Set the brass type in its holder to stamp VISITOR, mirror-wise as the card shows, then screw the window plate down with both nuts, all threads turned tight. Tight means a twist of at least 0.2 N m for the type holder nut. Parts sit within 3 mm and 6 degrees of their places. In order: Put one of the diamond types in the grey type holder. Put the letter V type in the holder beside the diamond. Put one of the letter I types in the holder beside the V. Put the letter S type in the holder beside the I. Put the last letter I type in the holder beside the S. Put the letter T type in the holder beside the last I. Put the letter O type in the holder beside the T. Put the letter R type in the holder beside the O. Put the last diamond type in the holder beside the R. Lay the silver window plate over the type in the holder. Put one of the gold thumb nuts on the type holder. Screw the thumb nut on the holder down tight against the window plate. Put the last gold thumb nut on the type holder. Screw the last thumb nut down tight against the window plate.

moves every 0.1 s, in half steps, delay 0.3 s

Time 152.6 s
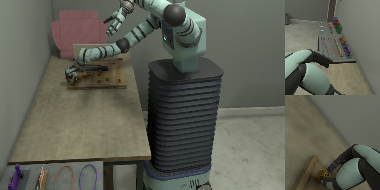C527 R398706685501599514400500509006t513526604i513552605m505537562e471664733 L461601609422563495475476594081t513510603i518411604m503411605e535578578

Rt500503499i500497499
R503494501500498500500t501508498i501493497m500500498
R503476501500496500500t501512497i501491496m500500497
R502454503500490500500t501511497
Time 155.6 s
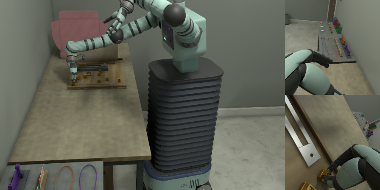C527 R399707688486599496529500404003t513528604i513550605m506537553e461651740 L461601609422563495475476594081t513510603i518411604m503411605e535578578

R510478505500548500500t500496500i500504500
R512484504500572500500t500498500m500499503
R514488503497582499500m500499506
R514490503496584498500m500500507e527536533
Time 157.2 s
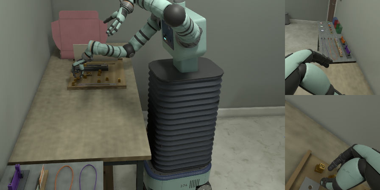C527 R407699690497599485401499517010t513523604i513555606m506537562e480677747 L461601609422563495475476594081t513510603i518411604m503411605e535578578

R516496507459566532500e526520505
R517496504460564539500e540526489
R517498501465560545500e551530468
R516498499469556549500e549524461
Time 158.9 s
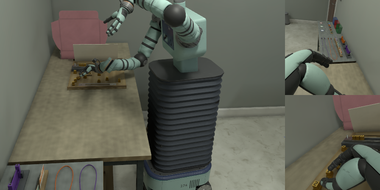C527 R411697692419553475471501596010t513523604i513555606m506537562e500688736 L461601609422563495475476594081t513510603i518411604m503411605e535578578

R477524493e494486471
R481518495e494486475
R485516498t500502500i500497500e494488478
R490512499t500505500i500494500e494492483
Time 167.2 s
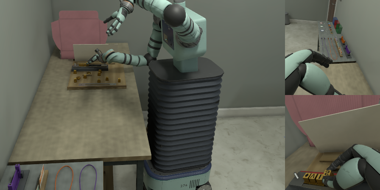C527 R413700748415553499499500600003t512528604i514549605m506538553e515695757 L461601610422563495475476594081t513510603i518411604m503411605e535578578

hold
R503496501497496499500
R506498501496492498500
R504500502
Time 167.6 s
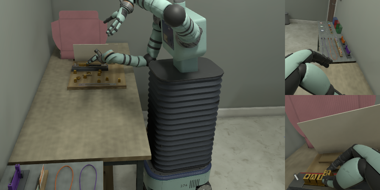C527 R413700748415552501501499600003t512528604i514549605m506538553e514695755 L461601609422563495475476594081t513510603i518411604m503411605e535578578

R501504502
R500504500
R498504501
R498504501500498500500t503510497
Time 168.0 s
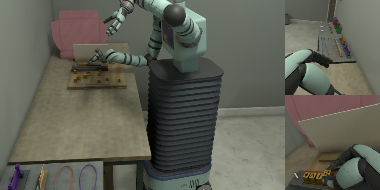C527 R413700748415553497497501600003t512528604i514549605m506538553e515695757 L461601609422563495475476594081t513510603i518411604m503411605e535578578

R500504500
R503502501
hold
hold
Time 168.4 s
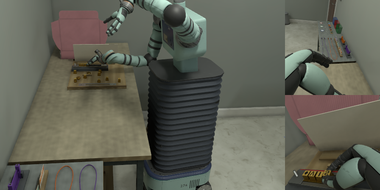C527 R412702748415553497497501600003t513528604i514549605m506538553e515695757 L461601609422563495475476594081t513510603i518411604m503411605e535578578

hold
Rt501505499i501495499
R501494502t499500500i500499500
Rt500499500i500501500
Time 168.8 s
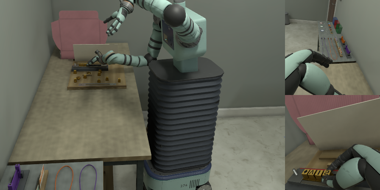C527 R413702748415553497497501600003t514528604i514549605m506538553e516695758 L461601609422563495475476594081t513510603i518411604m503411605e535578578

R502492499499500498500t500498500i500501500
R503480498500496493500t501498500i500502500
R507466496503490482500t501497500i500503500e487496501
R512458493505476459500t500498500i499504500m500500501e476494491
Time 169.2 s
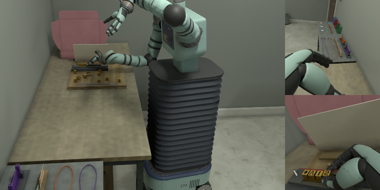C527 R412702748415553497497501600005t513526605i514550606m506538553e515695758 L461601609422563495475476594081t513510603i518411604m503411605e535578578

R518456487509464438500m500499504e458490481
R522458479516456431500m500500505e439482493
R525460475521450435500m500498504e433476502
R530466472524440448500m500498504e454482498
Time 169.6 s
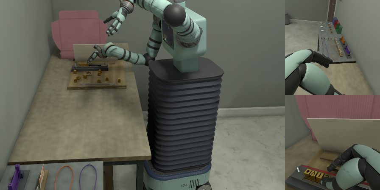C527 R415696746431571488484500599009t514524605i513554606m506538553e513695756 L461601609422563495475476594081t513510603i518411604m503411605e535578578

R537474468524430459500m499499503e479490497
R545482463521424473500e499498517
R549488461517420485500m500500502e509502541
R551494461512416493500m500500502e515500562
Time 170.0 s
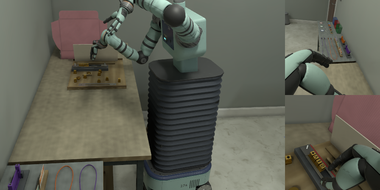C527 R422689740475596484444500583009t513524605i513555606m506535559e501691755 L461601609422563495475476594081t513510603i518411604m503411605e535578578

R553498460507416496500t499500500e513494574
R552500458505416497500m500501501
R554498457503414498500m500501501
R554498457503414498500
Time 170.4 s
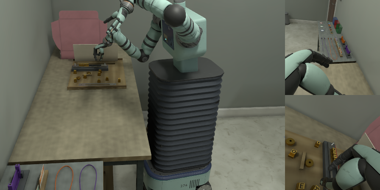C527 R433687731494599488406499534009t513524605i513555606m505535561e503691763 L461601609422563496475476594081t513510603i518411604m503411605e535578578

R554498457504414500500
R555498456506416501500
R555500456504416502500e492486521
R555502456502414503500e492490510
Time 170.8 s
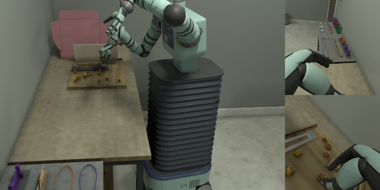C527 R445687722502600492405500470010t513524605i513555606m505536562e504687778 L461601610422563495475476594081t513510603i518411604m503411605e535578578

R555506456502414503500e488492503
R554520457502416503500e491498494
R550534460499420503500e497504488
R541536468498438501500e502508485
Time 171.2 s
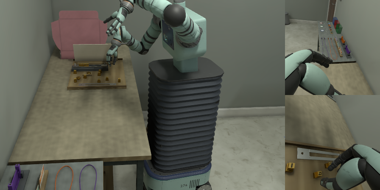C527 R457688713502600499443500418010t513524605i513555606m505536562e502684784 L461601610422563495475476594081t513510603i518411604m503411605e535578578

R527534479499460498500e508510486
R514520492499482498500
hold
R503498501500500500500
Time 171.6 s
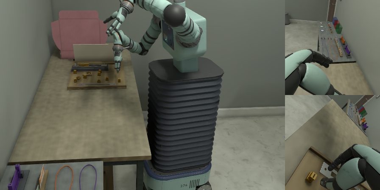C527 R466695705499600500493500400010t513524605i513555606m505536562e502685782 L461601609422563495475476594081t513510603i518411604m503411605e535578578

hold
R500500500
R500510500
R502522499500502500500
R502532499
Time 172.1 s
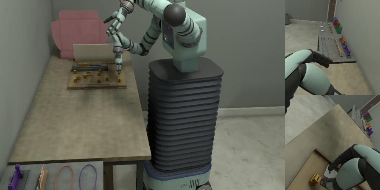C527 R468697704500600500498500400010t513524605i513555606m505536562e503685781 L461601610422563495475476594081t513510603i518411604m503411605e535578578

R500536500500502500500t500503500i500495500
R500528500t500505500i500493500
R502518499t500505500i501493500
R502508499t500505500i501493500e509508492
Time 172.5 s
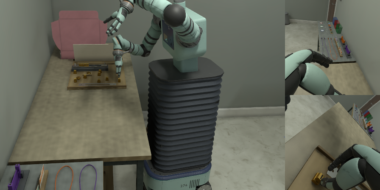C527 R467701704500600500497500400010t513524605i513555606m505536562e506687780 L461601609422563495475476594081t513510603i518411604m503411605e535578578

Rt500502499i501495498
Rt501506498i501492497m500500499
Rt501511496i502489495m500500497
R499496503500502500500t502513496i502489496
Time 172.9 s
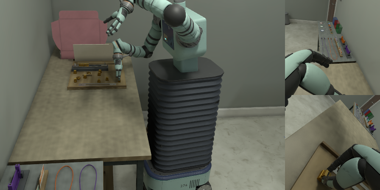C527 R467707704500600500497500400004t513527605i513550607m505536562e509689778 L461601610422563495475476594081t513510603i518411604m503411605e535578578

R497486507500510500500m500500497
R489478512500522500500t501511497m500500497
R474480526500546500500e518504503
R459484537500568500500e535512495
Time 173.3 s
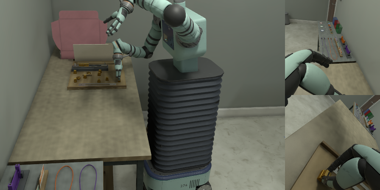C527 R467707704500600500496500400002t513527604i514548606m505537560e509689778 L461601609422563495475476594081t513510603i518411604m503411605e535578578

R455488542500580500500m500500497e537514487
R454490543501584502500e531516478
R452488544501582502500e525518468
R452488544501582502500m500500498e518518456
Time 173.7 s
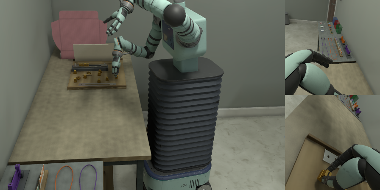C527 R461703709501600500464500407002t513528604i514548606m505537557e513690779 L461601609422563495475476594081t513510603i518411604m503411605e535578578

R452488544501584502500
R452488544501584502500
R454488543501582502500t502511497m500501499e480504456
R454490543503582501500e459494479
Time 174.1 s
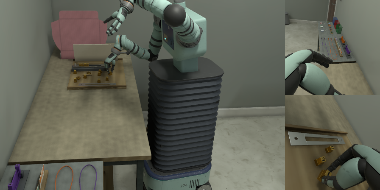C527 R450702719501600499416500446002t513528604i514548606m505537555e519694772 L461601610422563495475476594081t513510603i518411604m503411605e534578578

R452488544501584502500e446488484
R452488544501584502500e441486480
R452488544501582502500e445486457
R451486542501582502500e451486429
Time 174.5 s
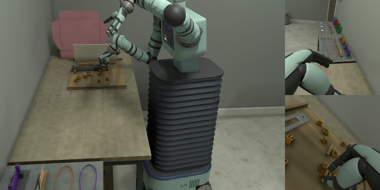C527 R439700728501600499400501507003t513528604i514548606m505538553e515695763 L461601609422563495475476594081t513510603i518411604m503411605e534578578

R453486541503584501500e450478416
R454488543503584501500
R454488543501582502500
R456490539500576500500
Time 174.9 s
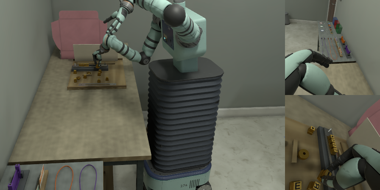C527 R428698738500600499424500564003t513528605i514548606m505538553e503692753 L461601610422563495475476594081t513510603i518411604m503411605e535578578

R470500528502554499500
R487510513503528501500
R496508505
hold
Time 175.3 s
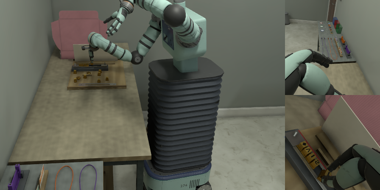C527 R418696747500600499475501597003t513528605i514548606m505538553e491683737 L461601609422563495475476594081t513510603i518411604m503411605e535578578

hold
hold
hold
R503500501497504499500
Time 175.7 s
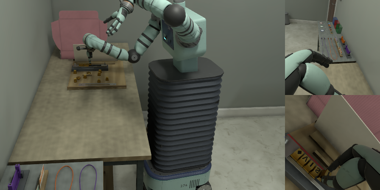C527 R416698749500600500488500599003t513528605i514548606m505538553e488681735 L461601609422563495475476594081t513510603i518411604m503411605e535578578

R503504501496508498500
R503504501
R501504502
R498504501
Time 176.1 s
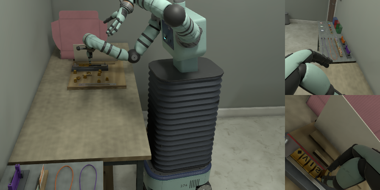C527 R416698749500600500489500599003t513528605i514548606m505538553e488681734 L461601609422563495475476594081t513510603i518411604m503411605e535578578

R498504501
R500506500
R501504502
R501500502
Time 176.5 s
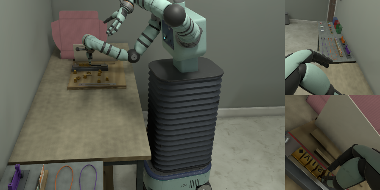C527 R415700749501600499491501600003t513528605i514548606m505538553e488681734 L461601609422563495475476594081t513510603i518411604m503411605e535578578

R501498502
hold
hold
Rt502508497i501492497
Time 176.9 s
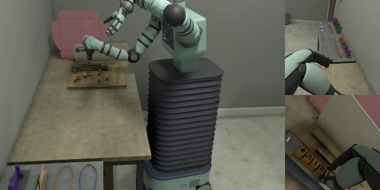C527 R415701749501600499491501600003t513528605i514548606m505538553e488681735 L461601609422563495475476594081t513510603i518411604m503411605e535578578

Rt500503499i500497499
R501494502t500499500i500501500
R503490501t500499500i500501500
R503478498499498506500t500498500i500502500
R503464493499494517500t500498500i500502500
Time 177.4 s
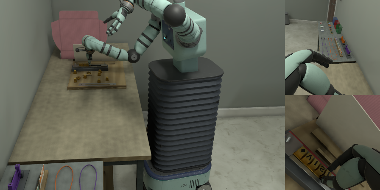C527 R415701749501600499491501600004t513527604i513549606m505538553e488681735 L461601609422563495475476594081t513510603i518411604m503411605e535578578

R503452479496488543500t500496500i500506500m500500502e534528524
R505448459491480565500t500498500i499505500m500500503e553544547
R505458431486478568500m500499503e553540547
R499472404486480561500m500499506e540526534
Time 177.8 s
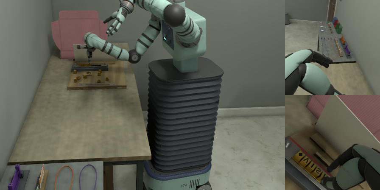C527 R415696747490599498487501599007t513525605i514552606m505538553e489682734 L461601609422563495475476594081t513510603i518411604m503411605e535578578

R493486389487484548500m500500504e521510515
R491500386488486538500i500499499m500501503e507502500
R491514390489488532500m500500502e500500496
R493524401489490528500m500500502e496498498
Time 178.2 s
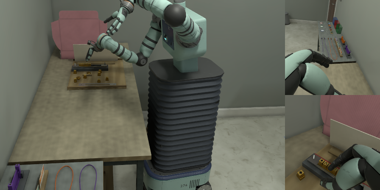C527 R414688730447583485472500596011t513523604i513556606m506537558e500690743 L462601610422563495475476594081t513510603i518411604m503411605e535578578

R495530430489492521500
R498530463494494513500m500500502
R500518486
R501504497
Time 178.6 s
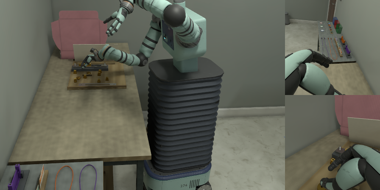C527 R411691707431568474465500594010t513523604i513555605m506537561e501690742 L461601609422563496475476594081t513510603i518411604m503411605e535578578

R500498500498500501500
R501498502
hold
R501498502
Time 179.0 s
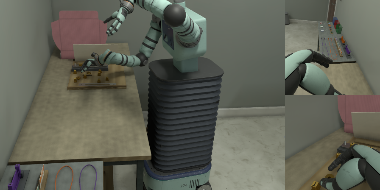C527 R410695703429564472463500593010t513523604i513555605m506537562e501690743 L461601609422563495475476594081t513510603i518411604m503411605e535578578

R497504499
R491512496
R482522494
R477530493
R477530493
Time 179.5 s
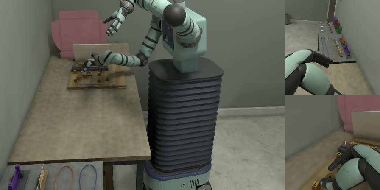C527 R410695703429564472464500593010t513523604i513555605m506537562e501690743 L461601609422563495475476594081t513510603i518411604m503411605e535578578

R480526494
R482524494
R485518495t500503500i500499500e480490498
R491512496t500505500i500497500
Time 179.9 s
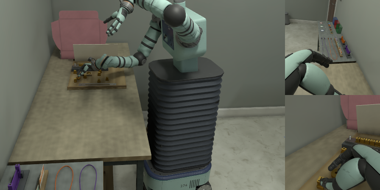C527 R406701701428564472464500593010t513523604i513555605m506537562e497688742 L461601609422563495475476594081t513510603i518411604m503411605e535578578

R494508499t500505500
R497502499t500505500i500496500
Rt500505500i501496500
Rt499500500
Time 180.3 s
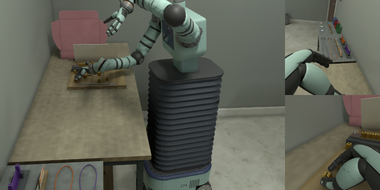C527 R401707700428564472464500593008t513525605i513554605m506537562e494686742 L461601609422563496475476594081t513510603i518411604m503411605e535578578

Rt500503499i500498499
R501494502t501508497i501494498m500500498
R502482503t501512496i501491497m500500497
R503462505
